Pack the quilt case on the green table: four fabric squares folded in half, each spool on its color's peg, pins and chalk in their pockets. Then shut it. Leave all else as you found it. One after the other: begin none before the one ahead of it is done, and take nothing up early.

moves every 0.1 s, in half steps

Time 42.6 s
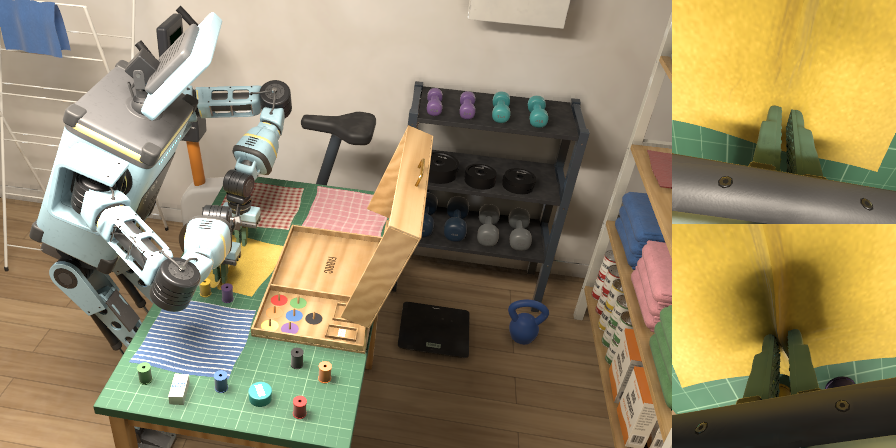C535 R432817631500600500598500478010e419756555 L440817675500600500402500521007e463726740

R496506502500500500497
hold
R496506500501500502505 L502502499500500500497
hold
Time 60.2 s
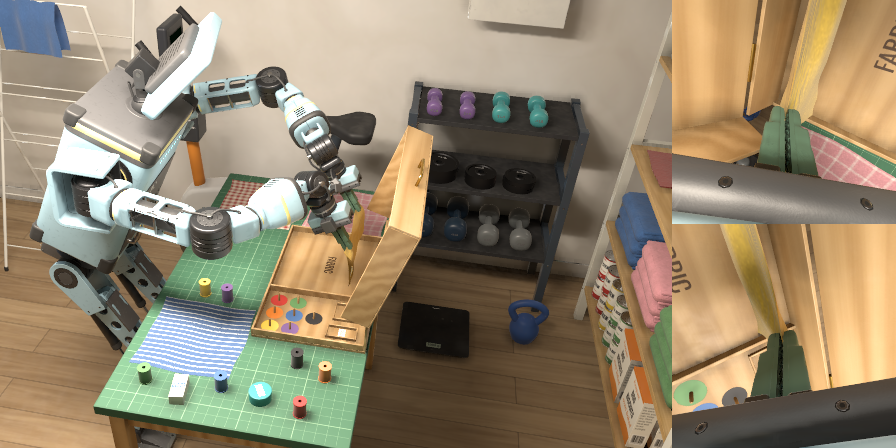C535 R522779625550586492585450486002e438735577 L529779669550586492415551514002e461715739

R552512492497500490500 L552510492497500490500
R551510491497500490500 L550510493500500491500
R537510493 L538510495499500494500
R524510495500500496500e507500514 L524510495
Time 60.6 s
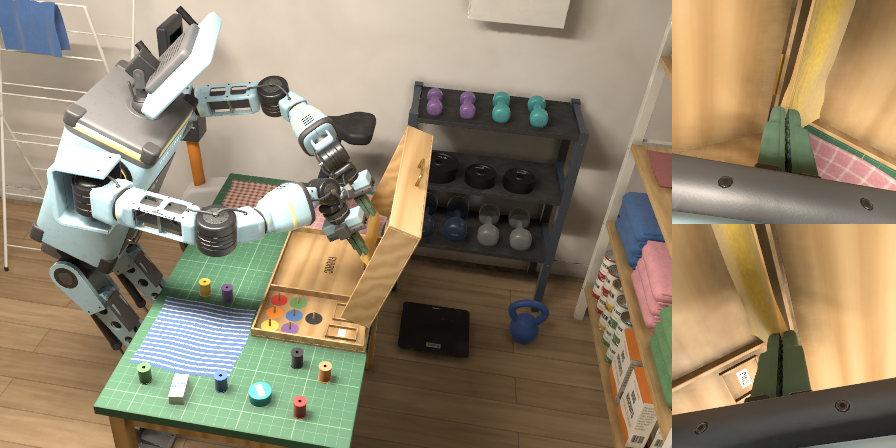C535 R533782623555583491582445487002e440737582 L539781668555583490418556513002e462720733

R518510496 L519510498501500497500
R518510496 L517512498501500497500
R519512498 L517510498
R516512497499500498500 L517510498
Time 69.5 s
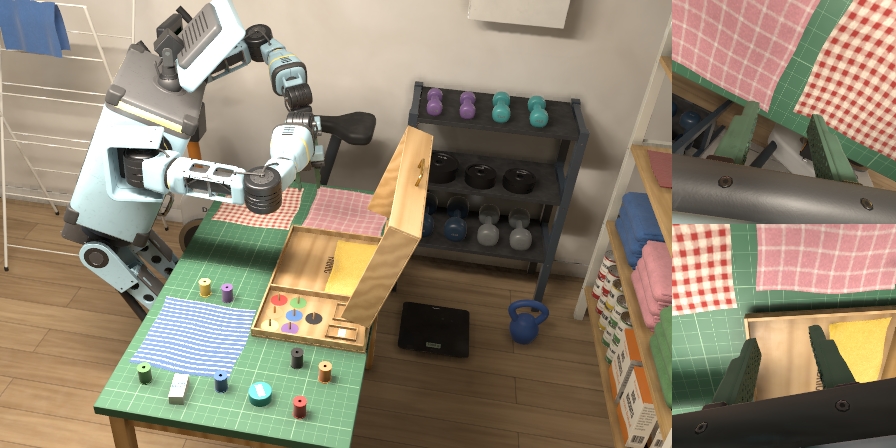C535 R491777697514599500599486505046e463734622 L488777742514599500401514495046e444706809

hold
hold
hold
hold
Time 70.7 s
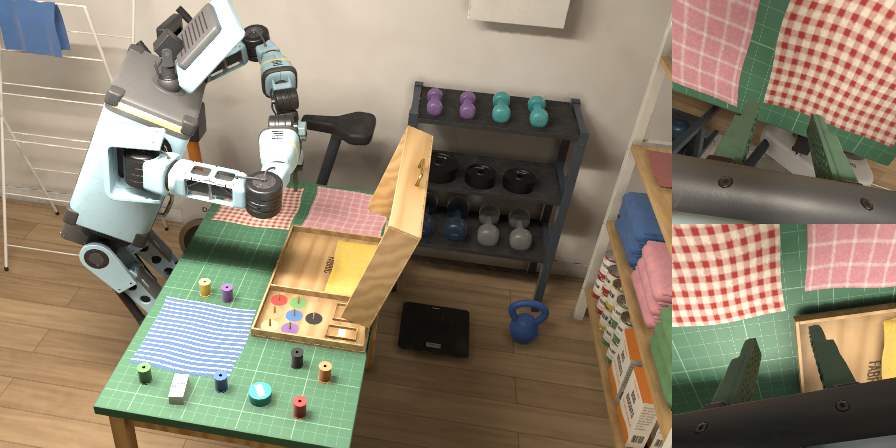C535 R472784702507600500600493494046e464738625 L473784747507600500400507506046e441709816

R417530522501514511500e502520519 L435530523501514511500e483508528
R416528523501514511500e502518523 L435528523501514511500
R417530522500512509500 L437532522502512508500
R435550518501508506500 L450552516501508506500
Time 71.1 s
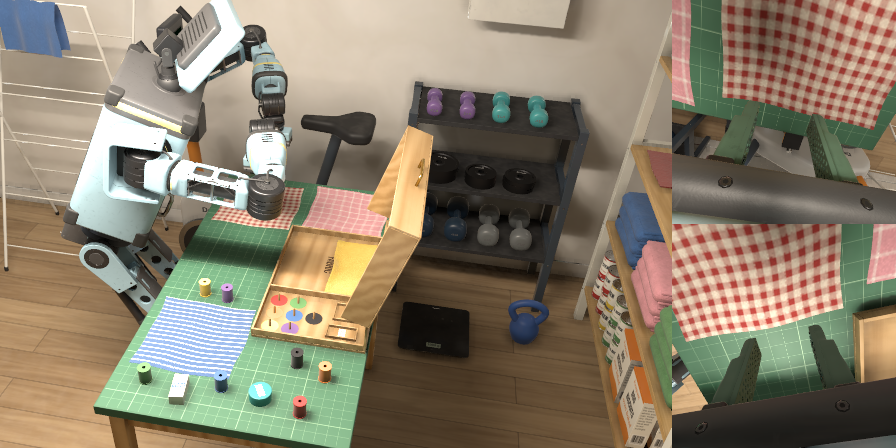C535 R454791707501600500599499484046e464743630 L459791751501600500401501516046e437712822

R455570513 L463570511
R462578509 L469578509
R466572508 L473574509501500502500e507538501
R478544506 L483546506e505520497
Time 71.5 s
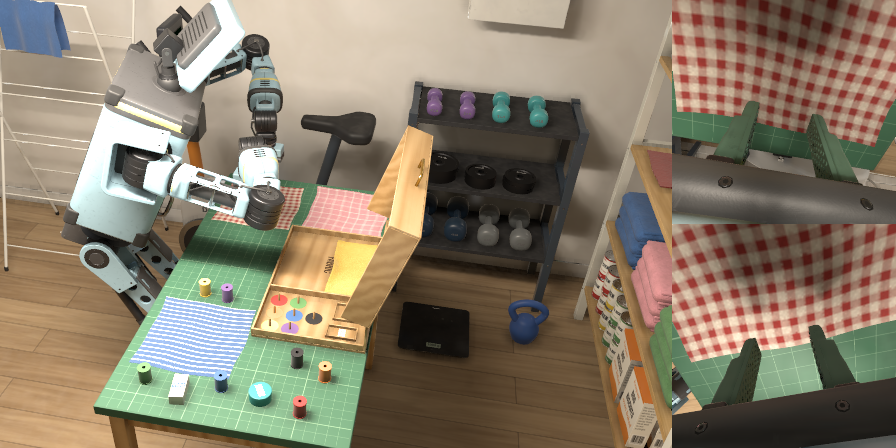C535 R446807709500600500599500484046e463753633 L452807754499600500401499517046e438720823

R492514502 L494514501
hold
hold
hold
hold
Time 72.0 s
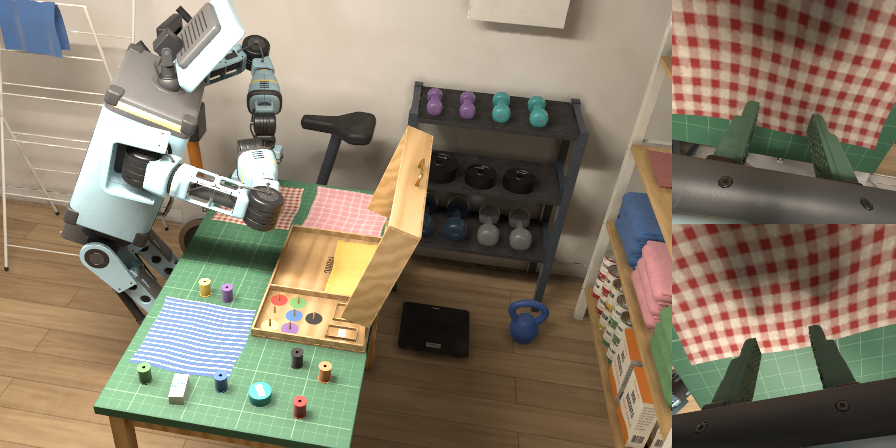C535 R446807709500600500599500484046e462754633 L452807753499600500401499517046e439721823

R503514501 L501514502
R503528501 L500528504
R503534501 L498534505
R503534501 L497532504
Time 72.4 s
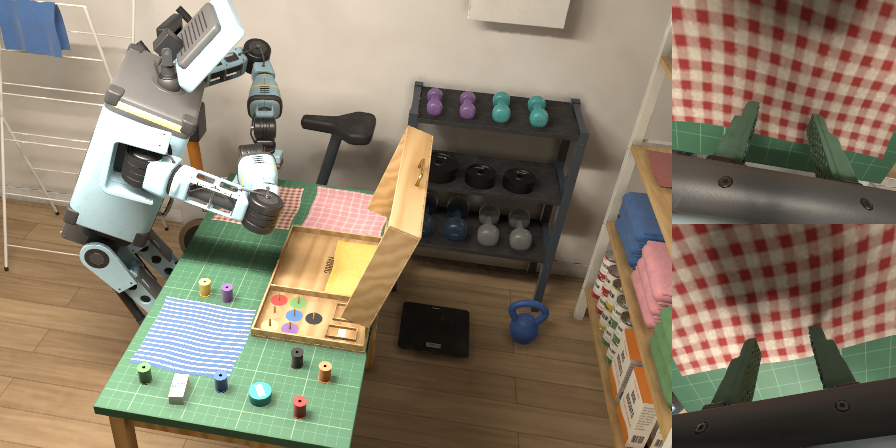C535 R446813709500600500599500484046e462757633 L452813754499600500401499517046e439724823

R501526502 L498528501
R499518503 L500520500
R500516500 L500518500
R500516500 L500516500
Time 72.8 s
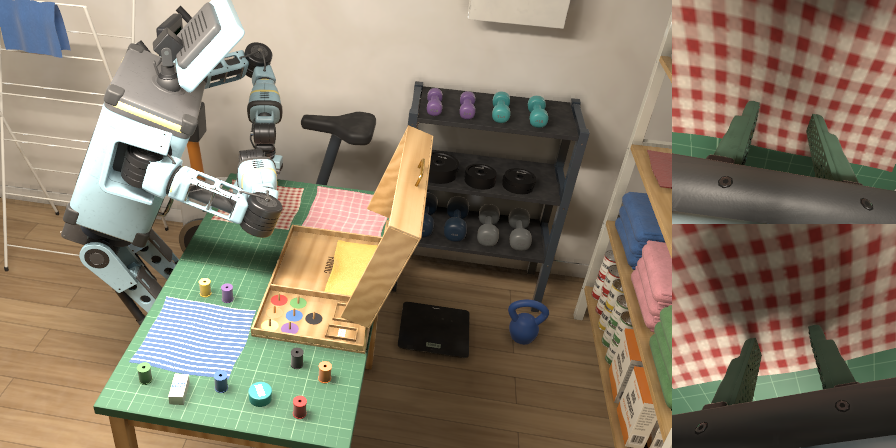C535 R446817710500600500599500484046e461760633 L452817754499600500401499516046e440727822

R500510500 L500510500
hold
R500510500499500503500
hold
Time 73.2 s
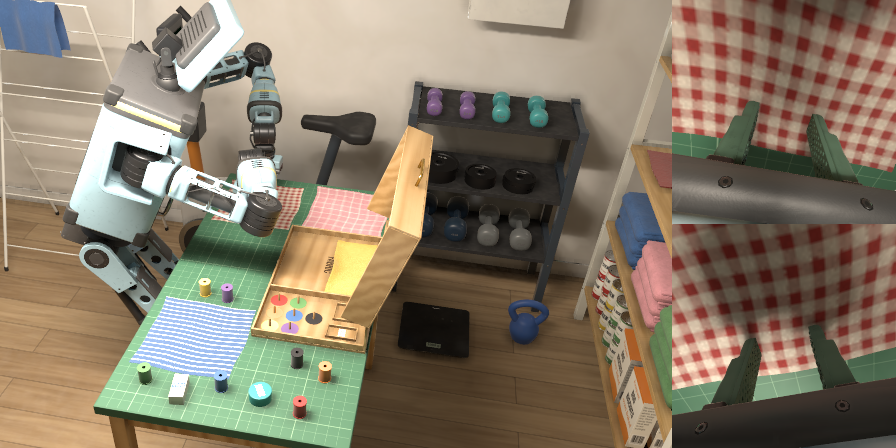C535 R446817710501600500599499484046e461759634 L452817754499600500401499516046e440727822

R500510500501500502490 L501510502500500500490
R500510500501500502490 L501510502500500500490
R500510500501500502490 L501510502500500500490
R499510498501500502490 L501510502500500500490
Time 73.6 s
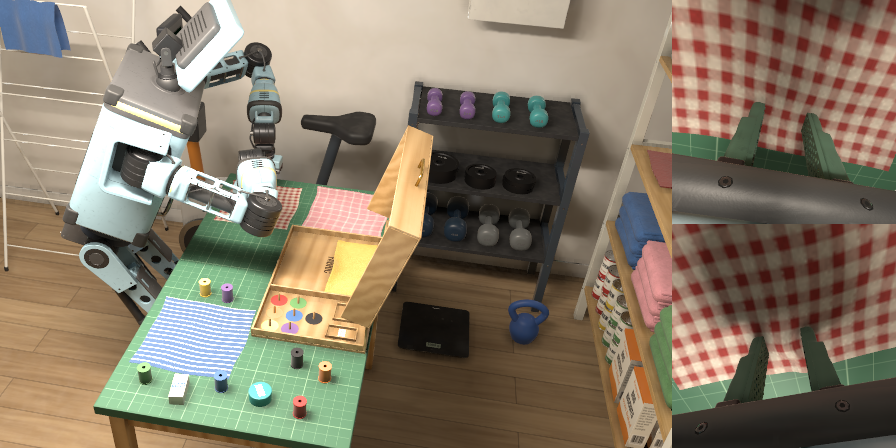C535 R446817710501600500599499484027e461760634 L452817754499600500401499517029e440728822

R499510498499500503490 L501510502500500500490
R499510498499500503490 L501510502500500500490
R499510498501500502490 L501510502500500500490
R497510499501500502491 L501510502500500500491
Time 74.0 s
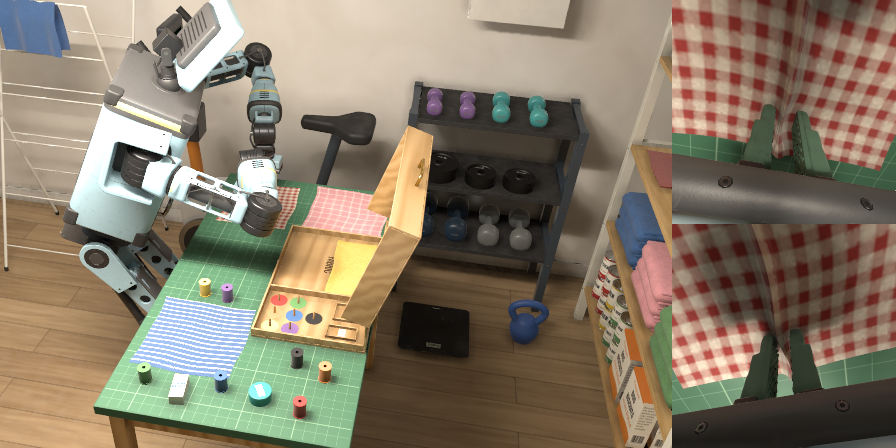C535 R447817710501600500599499484008e461759633 L452817754499600499401499517010e440728823

R497510499499500503494 L501510502503500501491
L501510502503500501495
R497510499501500502495 L501510502500500500500
hold
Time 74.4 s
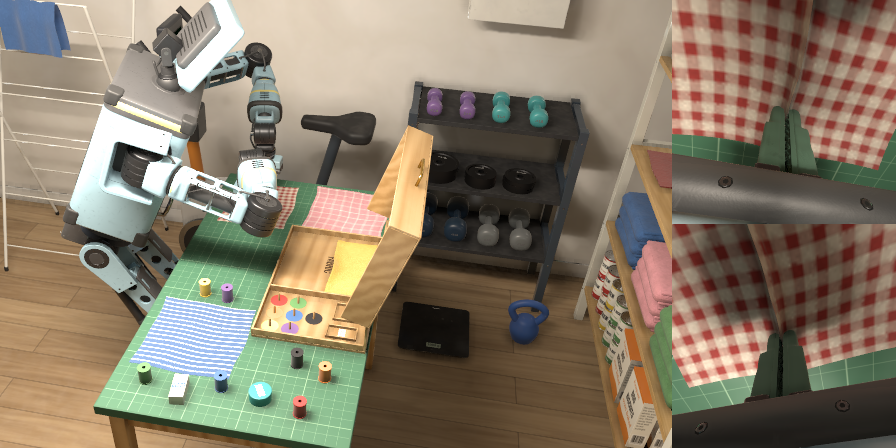C535 R447817710501600500599499484002e461760633 L452817754500600500401500517002e440728822

hold
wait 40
Le494532510
Le486554518
Le485558519
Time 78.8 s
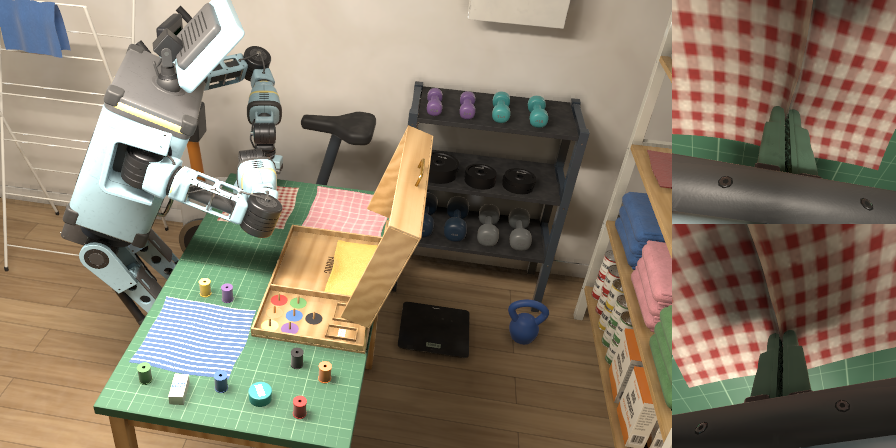C535 R447817710501600500599499484002e461760633 L452817754499600500401500517002e438733824

Re502498499 Le485556514
Le484554512
Le482554509
Le481554507
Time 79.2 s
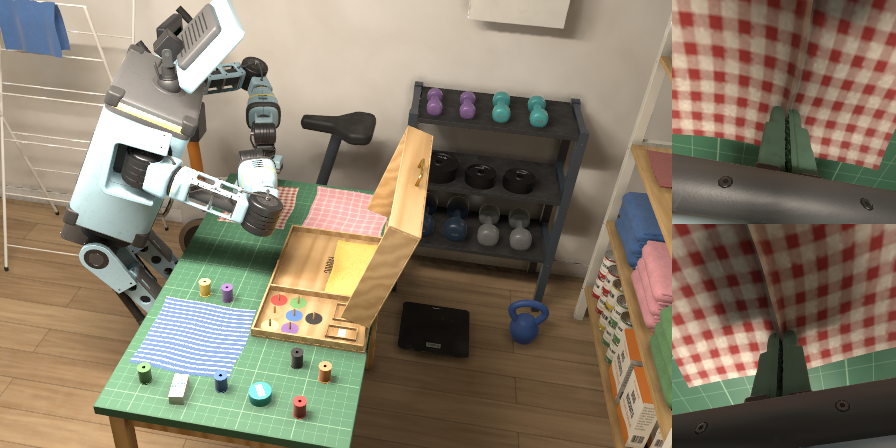C535 R447817710501600500599499484002e461759633 L452817754499600500401500517002e435744827

R499508498 L497508504501498502500e483548506
R499492498 L498492505e489524505
R499472498 L497472504
R500456500 L501456502
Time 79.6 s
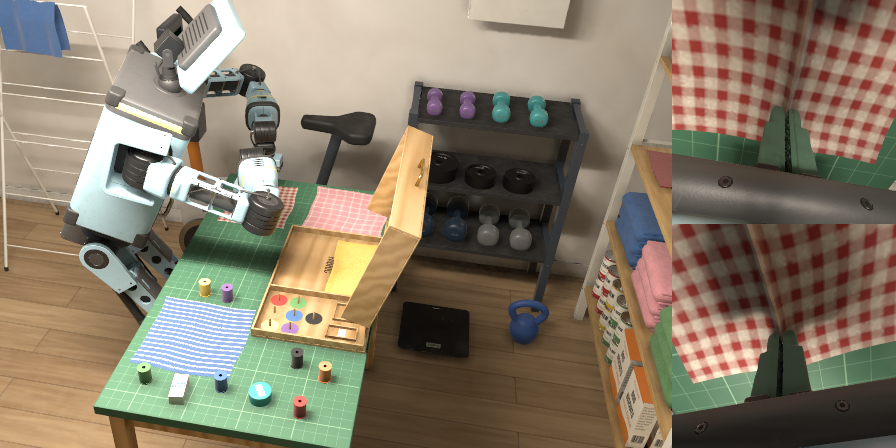C535 R447814710500600501599500484002e462758633 L452814754499600500401499516002e433748828

R499454498 L500452500
R500450496 L501450497
R503446492 L504446494
R502446490 L503446492502500499500
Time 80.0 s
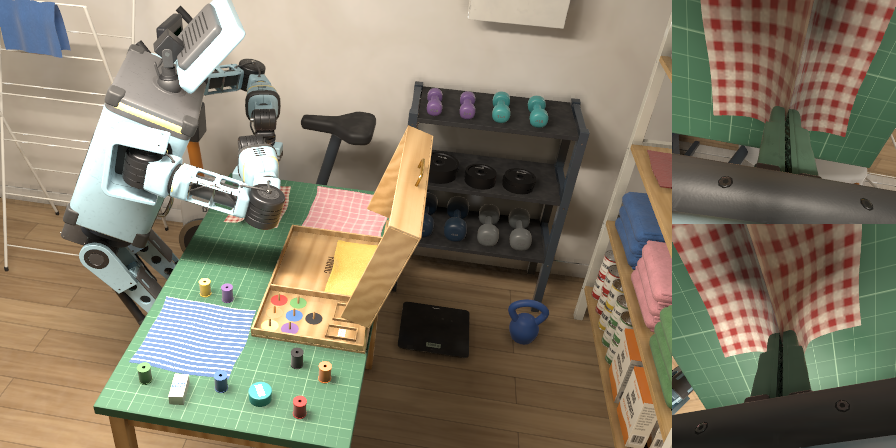C535 R447803709500600501599500484002e463752633 L452803753499600500401499516002e434743829

R502446490 L503446492
R502446490 L502444490
R504444489 L503444492500500500500
R502446490 L503446492e508466494
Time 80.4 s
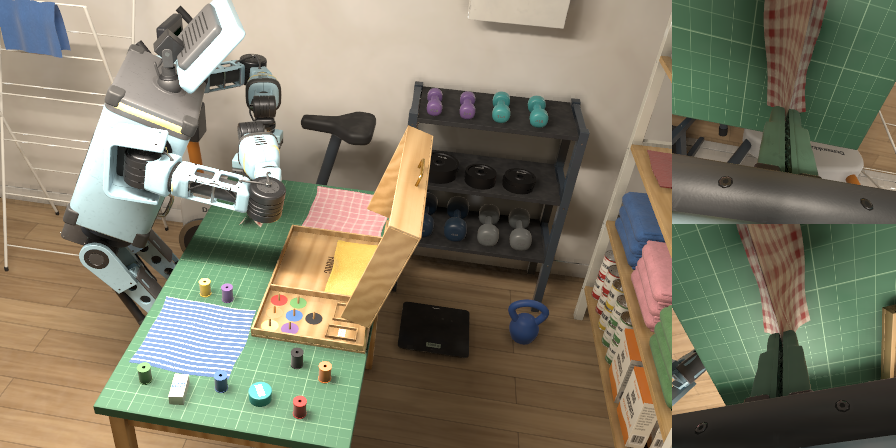C535 R447790707500600501599500483002e464745631 L453790751500600500401500516002e436737827

R503448488 L505448487499500498500
R511460468499500498500 L511460468
R520476446498500496500 L520474446501500497500
R526482434498500496500 L526480434500500496500
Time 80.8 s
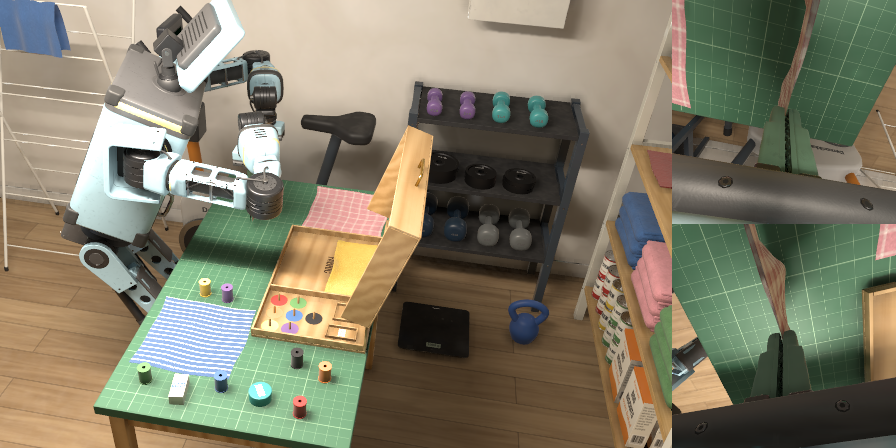C535 R449782702501600500599499483002e464740625 L454782746501600500401501516002e442732820

R525480432498500496500e482480431 L524482435500500496500
R524480435499500494500e477480431 L522480436499500494500
R522482436e473486435 L524480435499500494500
R529490428496500493500 L530488430498500492500
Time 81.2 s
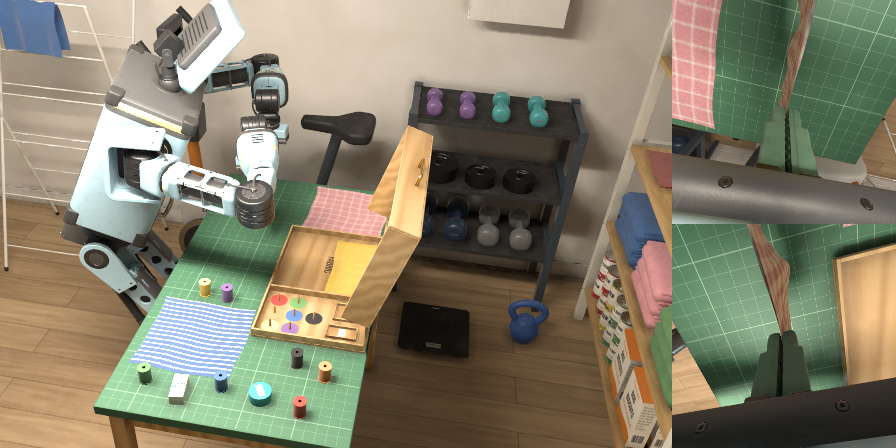C535 R455777686505600500599495483002e459737609 L460777730505600499401505516002e450729807

R536498423497500490500 L537500424498500492500
R537502422497500490500 L538502423497500490500
R537502422497500490500 L538502423497500490500e521490430
R537502422497500490500 L538502423497500490500
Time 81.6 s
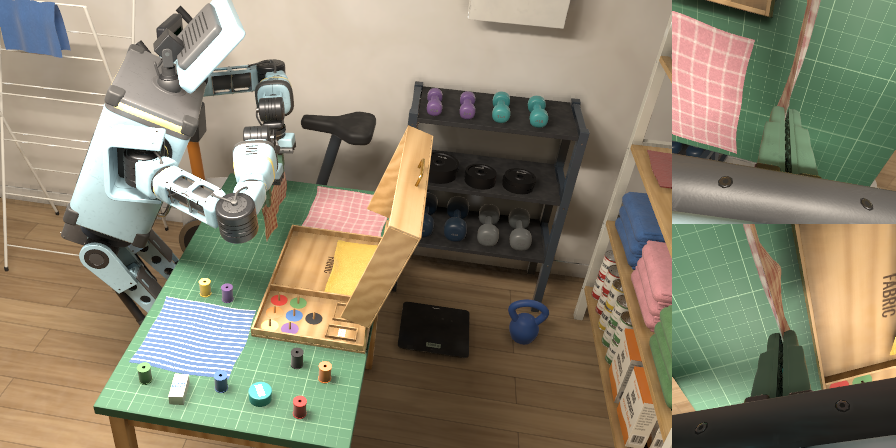C535 R463777668512599498598488484002e449736593 L468777713511599498402511516002e456728791

R537502422497500490500 L540500423499500489500
R539500421497500490500 L539500421499500489500
R537500422497500488500 L538502423497500488500
R537500422498500487500 L538502423497500488500
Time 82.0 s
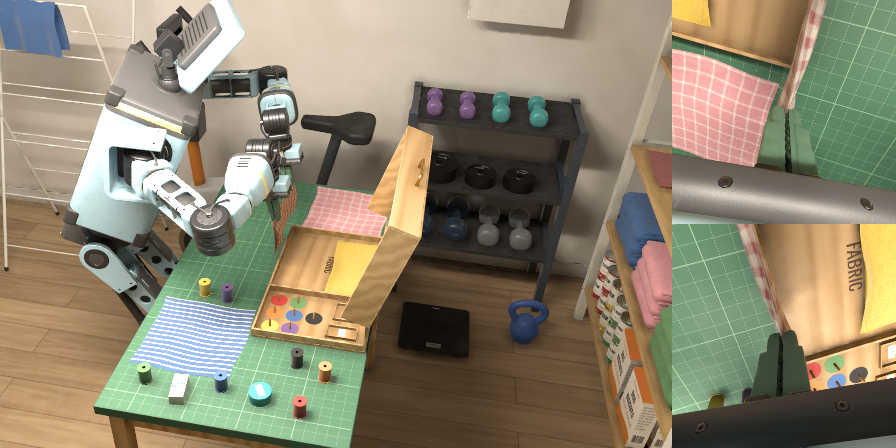C535 R471777651519598497597481484002e436736580 L477777695519598497403519516002e458727774

R537500422499500489500e438490455 L538502423499500489500
R537500422497500490500 L539500421499500489500
R539502425497500488500 L542502426499500489500
R549506450497502488500 L550506451497500488500
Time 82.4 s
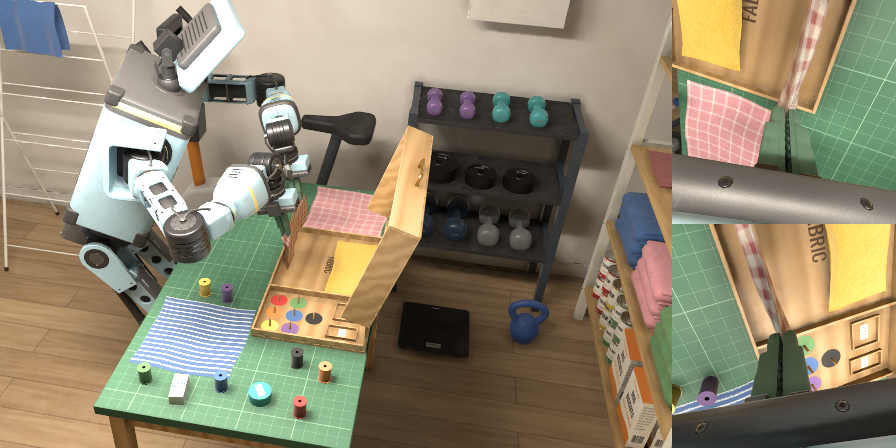C535 R479777634526596496595473485002e423735571 L485777678526597496405526515002e457726757

R558510478499502489500 L559510480497502488500
R565512493497500490500 L568512494498502487500
R565510493497500488500 L568512494498500487500
R564510489498500487500 L564512491498500487500e497520479
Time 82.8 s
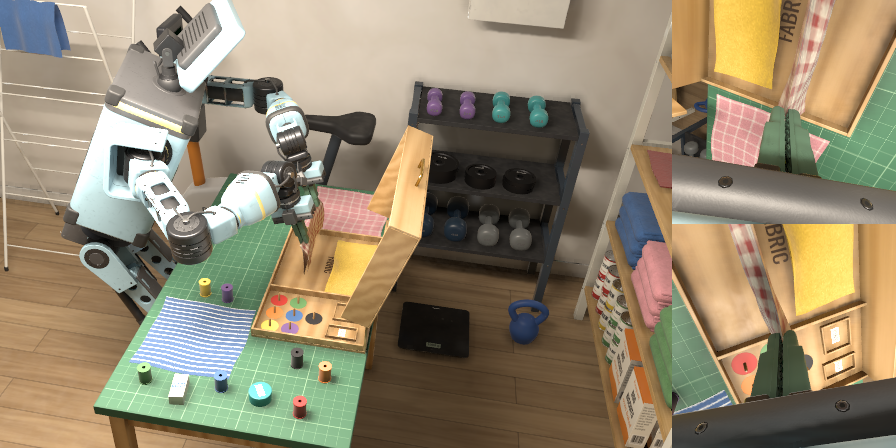C535 R493779630533594494593466485002e426737573 L498779674534594494407534515002e456728751

R559512489499500489500 L561512493497500490500
R543512492498500492500 L545512496498500492500
R525510497499500494500 L529512499
R516510497500500496500e504496503 L518514500500500496500
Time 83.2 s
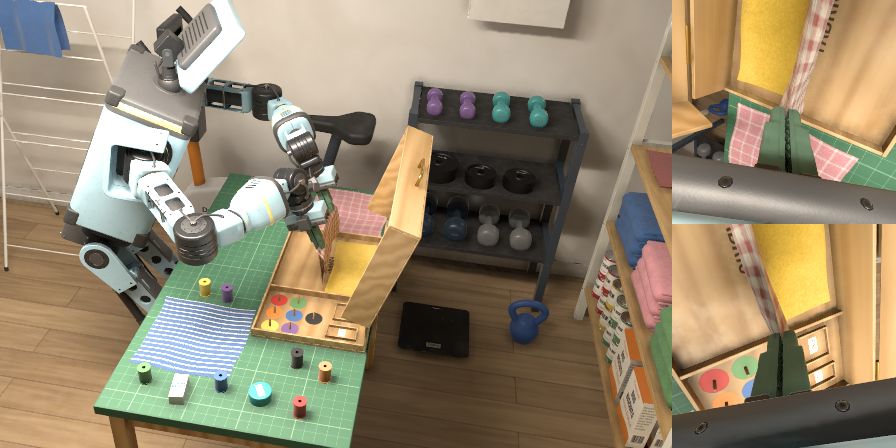C535 R503782629539592494591460485002e429739575 L508782673539592493409539515002e455731747

R513510496498500496500 L517512498
R516510497498500496500 L517512498500500496500
R514512497 L516510501
R510506497 L510506502
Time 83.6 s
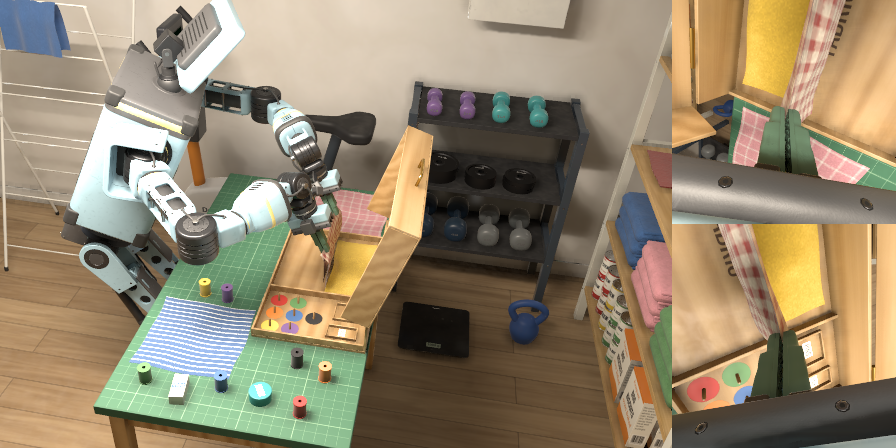C535 R506784628541591493590459486002e430739576 L511784672541591493410542515002e455733746

R504502498
hold
hold
hold
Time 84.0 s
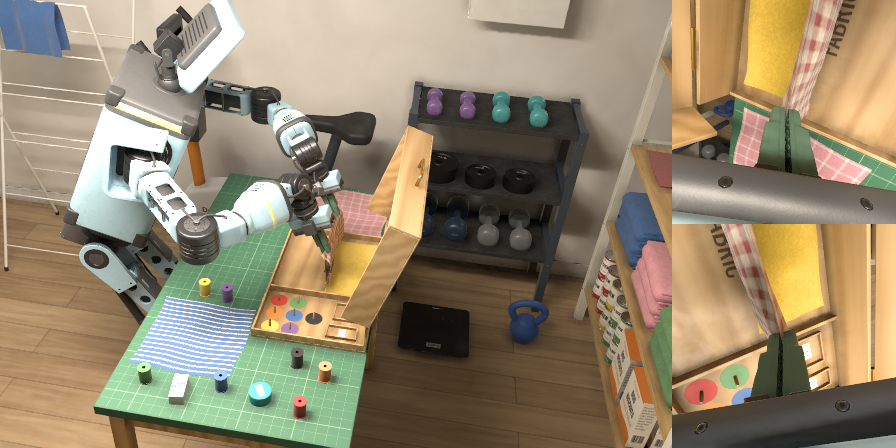C535 R506785628541591493590458486002e430739576 L512785672541591493410542515002e455733745

hold
hold
hold
hold
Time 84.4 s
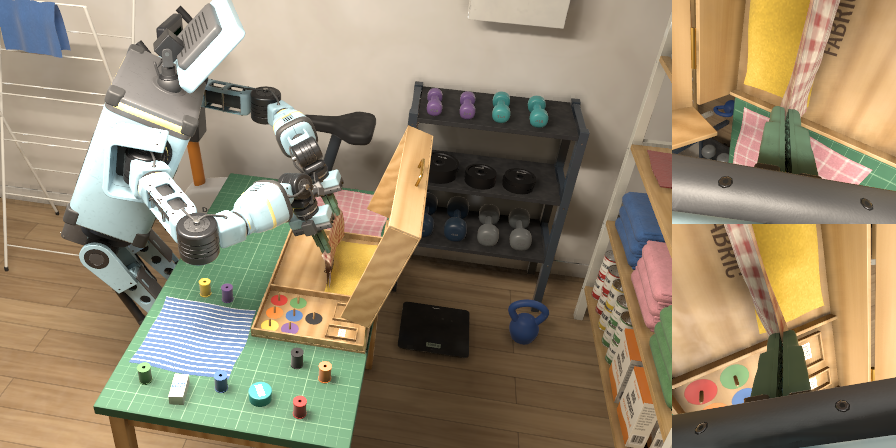C535 R506785628541591493590458486002e430739576 L512785672541591493410542515002e455733745

hold
hold
hold
hold
hold
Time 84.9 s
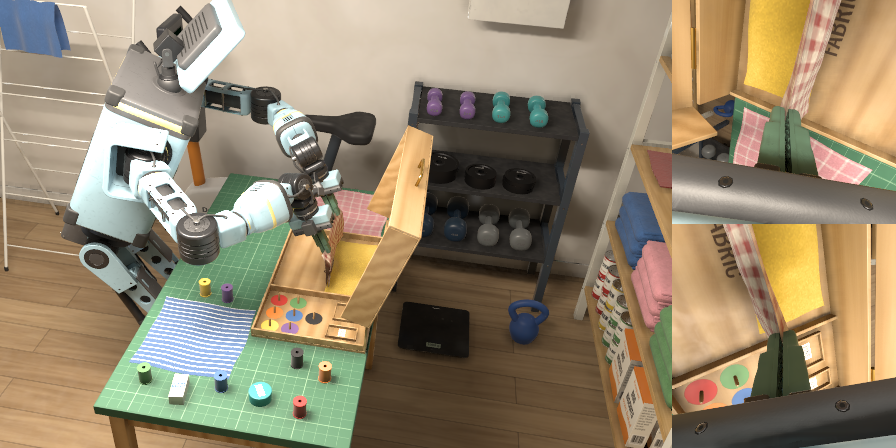C535 R506785628541591493590458486002e430739576 L512785672541591493410542515002e455733745

R497506499 L498506501
R496512500 L496514502
R495516498 L496518502
R493516499 L495516503
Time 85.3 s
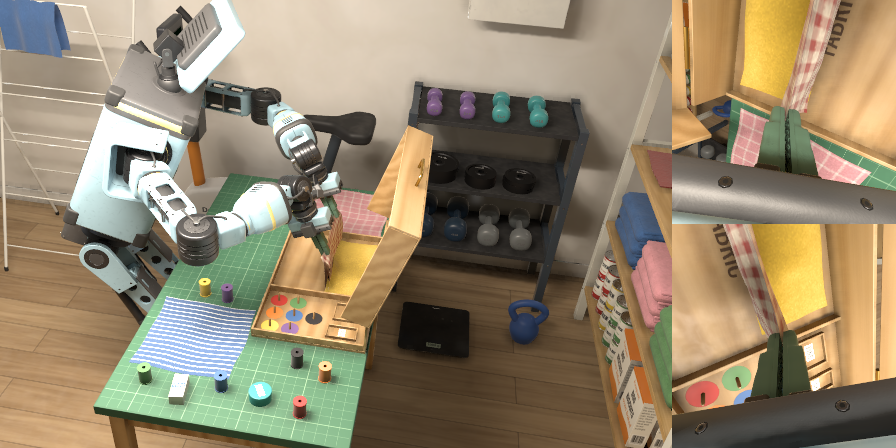C535 R506787628541591493590458486002e429740576 L511787672541591493410542515002e455734746

R489516501 L490516503
R487514502 L488516503
R486514503 L487516504
R486516503 L484516503
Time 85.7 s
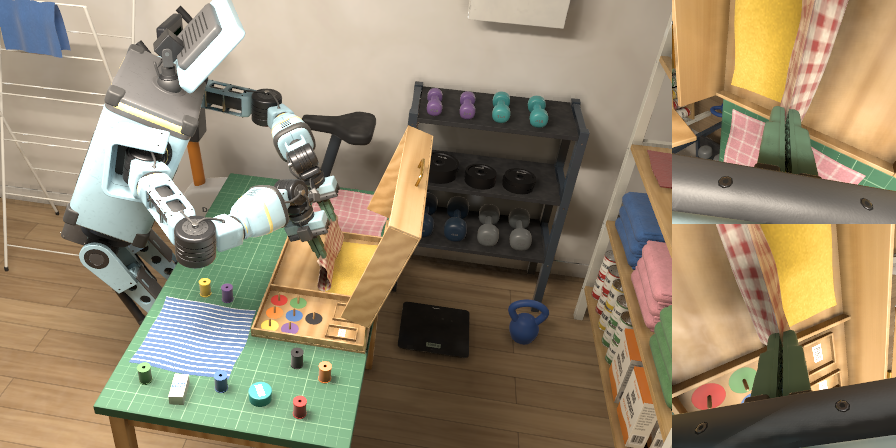C535 R503790628541591493590458486002e428741575 L509791673541591493410542515002e455736747

R481518502 L482518504
R479520502 L479518503
R477520502 L478520504
R477520502 L478520504
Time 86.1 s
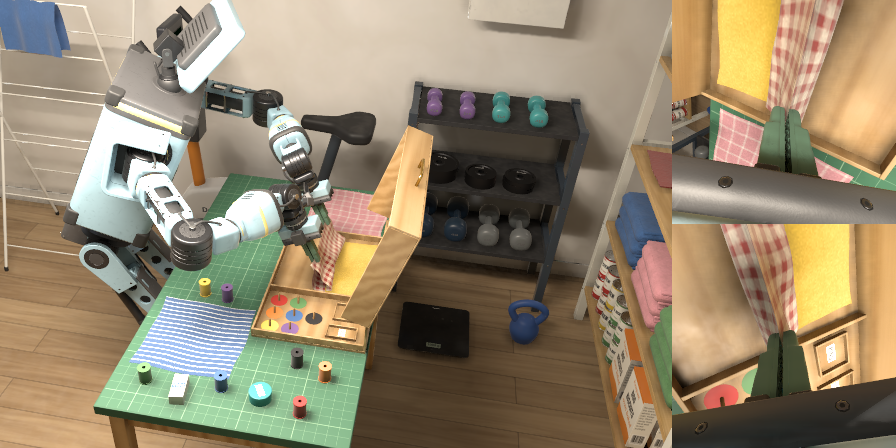C535 R499795629541591493590458485002e426742574 L504795674541591493410542515002e456737750

R478520504 L479520503
R479520503 L479520503
R479520502 L478520504
R477518502 L478520504
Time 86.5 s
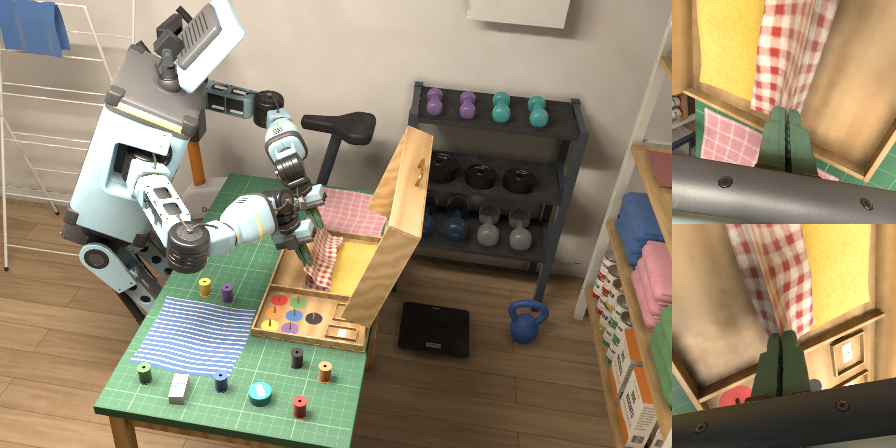C535 R494799630541591493590458485002e424743572 L499799674541591493410542515002e456739752

R478520504 L478520504
R478520504 L478520504
R479518503 L479518503
R479518502 L482516504
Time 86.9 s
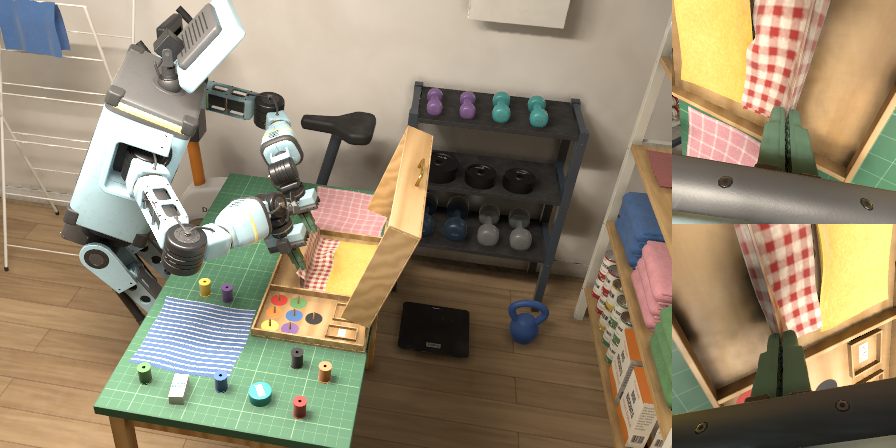C535 R489803631541591493590458486002e422744572 L495803675541591493410542515002e456742754

R481516502 L481516502
R481516502 L482516504
R481518502 L482518504
R481516502 L481518502
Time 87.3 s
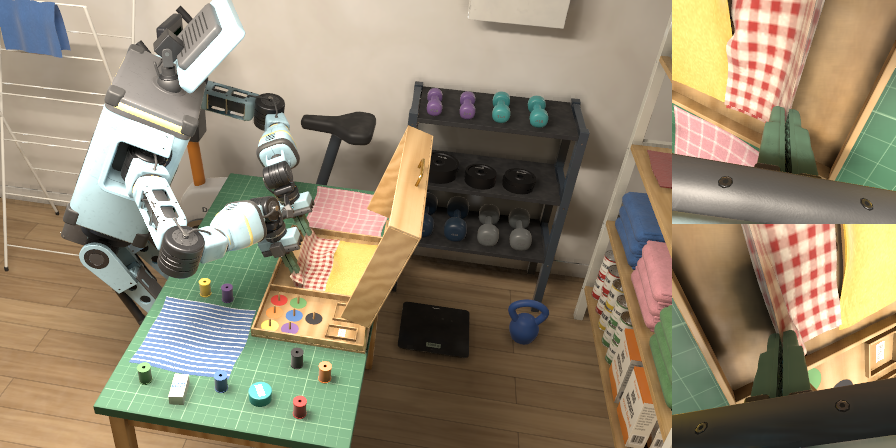C535 R485807631541591493590458486002e420745571 L491807676541591493410542515002e456743755

R481516502 L479516503
R481516502 L479516503499500498500
R481516502 L481516502
R483516502 L484516503
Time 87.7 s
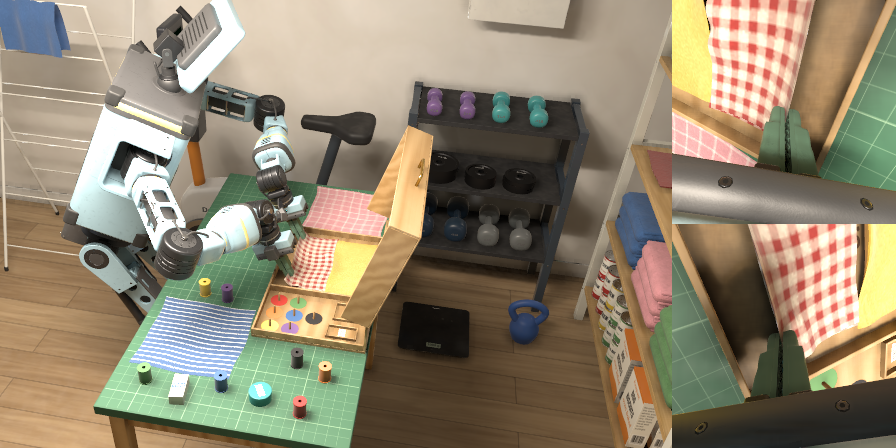C535 R481810632541591493590458486002e419747570 L486811676542591493411542515002e456745756

R487510502 L490510503
hold
hold
hold
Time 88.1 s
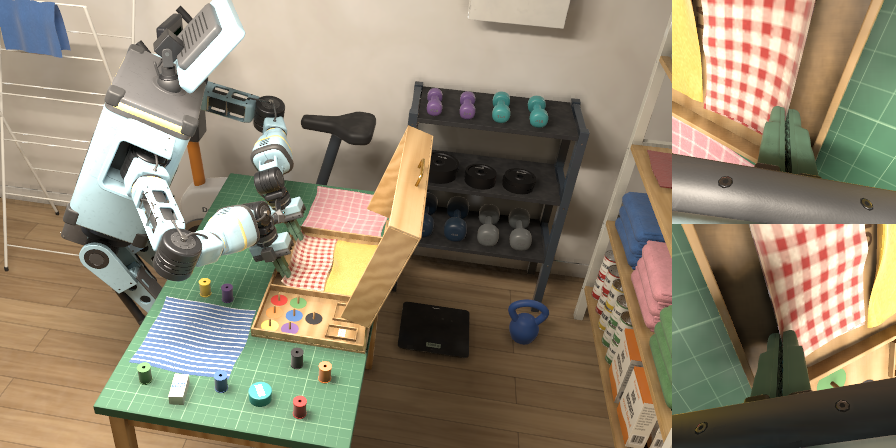C535 R479812632541591493590458486002e418747570 L485812677542591493411542515002e456746756

R502500499500500500510 L500500500500500500507
R502498499500500500512 L500498500500500500512
hold
R498496501 L500496500
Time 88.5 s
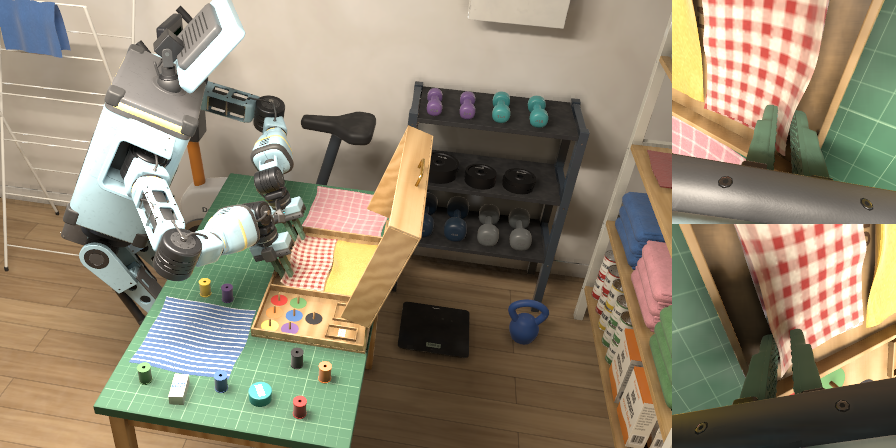C535 R479812632541591493590458486014e418747570 L485812677542591493411542515014e456746756

R494490501 L494490501
R489484501 L489482501
R487482502 L487480502
R488478503500500500509 L487480502501500502509
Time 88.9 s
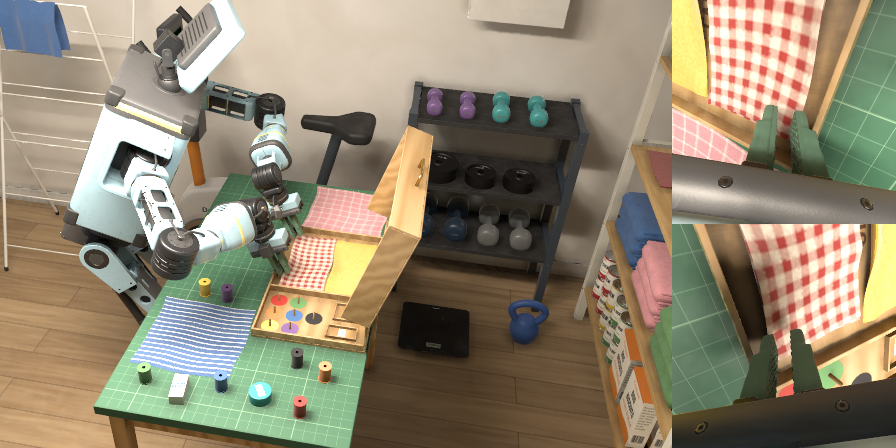C535 R477808633541591493590458486014e417746569 L483808677542591493411542515014e456744757

R487468504502500504500 L486468503501500506500
R486456503502500508511 L486454503502500508512
R486450503501500511500 L486448503503500510500
R487452504502500513505e507476501 L487452504502500513505
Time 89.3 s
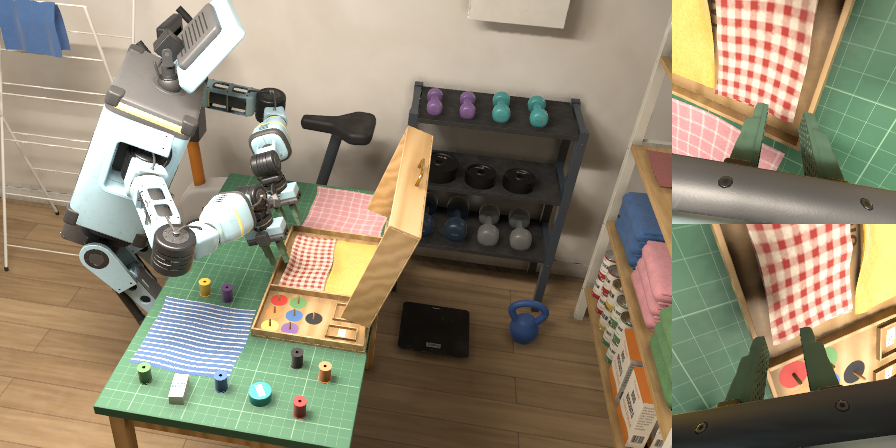C535 R474798633536593494592464485035e417743569 L479798678536593494408536515035e457740758

R506450513503500516500 L504452513502500517500
R527452523503500521505 L525452524503500521506
R534454528502500523500 L535452530504500522500
R535452530502500523506 L535452530504500522505
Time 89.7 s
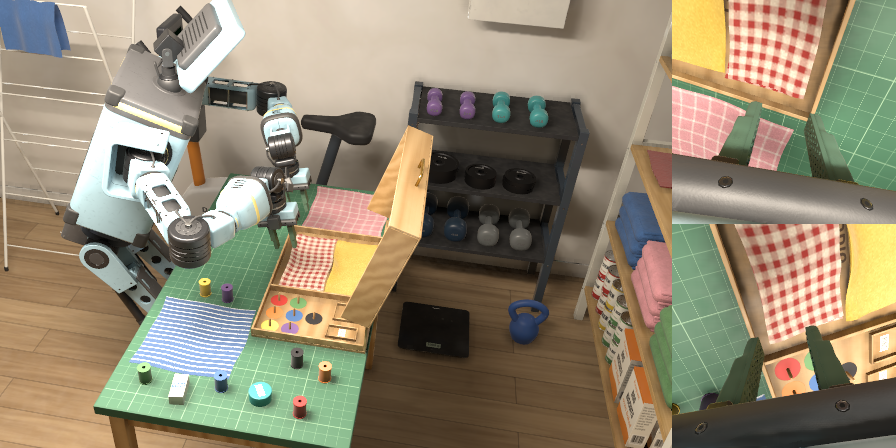C535 R479787638521598496597479484046e425739573 L485787683521598496404521516046e458735761

R534450528504500522500 L534450528504500522500
R530454525503500521500 L528454526504500522500
R519472515502500513500 L517472516503500514500
R507490505
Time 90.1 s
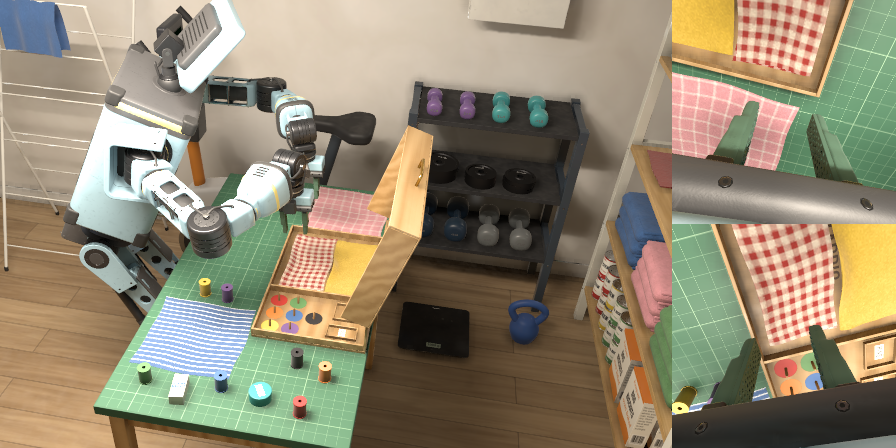C535 R484779643508600498598492484046e436737580 L490780687508600499402508517046e458730760

L500500500
hold
hold
hold
R500502500
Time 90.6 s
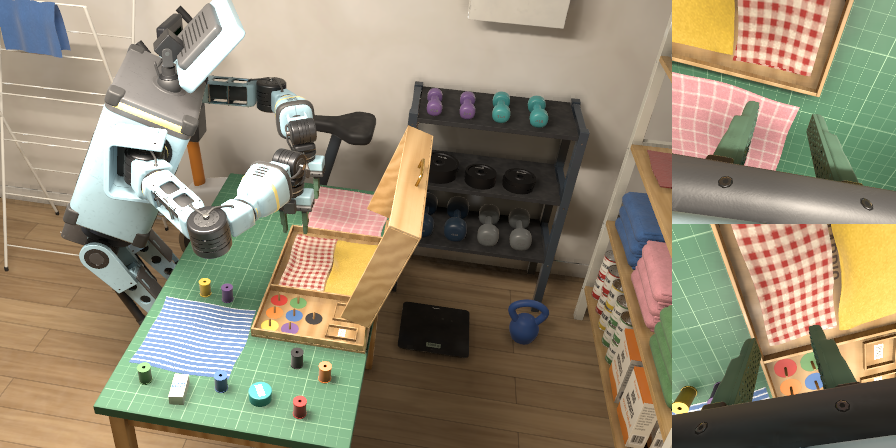C535 R484779643509600498598491484046e436737580 L490780687508600499402508517046e458730760

R502502499 L502500499
R502502499
hold
hold
hold
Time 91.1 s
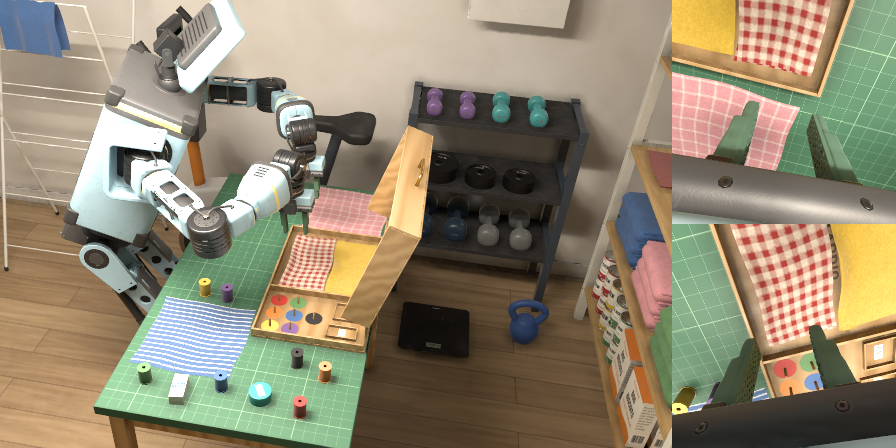C535 R484780643509600498598491484046e436737580 L490780687508600499402508517046e458730760

R526500530502500504500 L526500530501500502500
R553500559503500505500 L553500559500500504500
R565502573501500506500e568498571 L566502572499498507500
R564502571500500504500 L563502570501500506500
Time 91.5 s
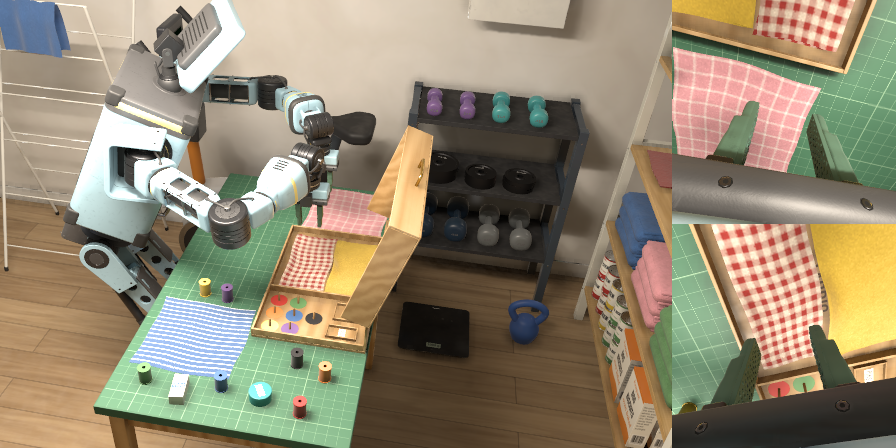C535 R495780655505600499599495484046e446738590 L501780699505600499401505516046e458731765

R560498569500500504500 L561500566503500505500
R559498567500500504500 L561498566503500505500
R562500568502500504500 L563500570501500506500
R561502570502500504500 L559502571500500504500
